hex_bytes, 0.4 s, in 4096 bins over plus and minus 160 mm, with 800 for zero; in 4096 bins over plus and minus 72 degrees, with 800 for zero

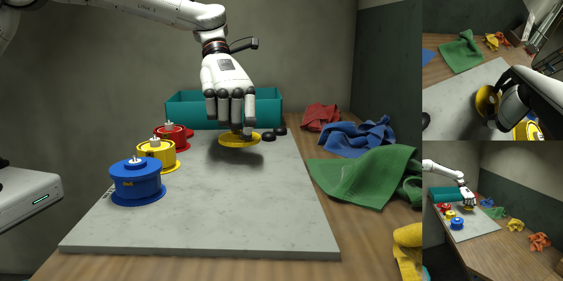R 51 228 729, 1 100 0, 24 -1 -97, 20, tips 24 37 155, 24 95 156, 9 62 90, -14 59 80, -31 59 73. Base. Camera 1095, -2 30 95, 100 5 0

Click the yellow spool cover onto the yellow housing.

466799682800800800F6380080080080080080080080E7F2800800800800800800800800800
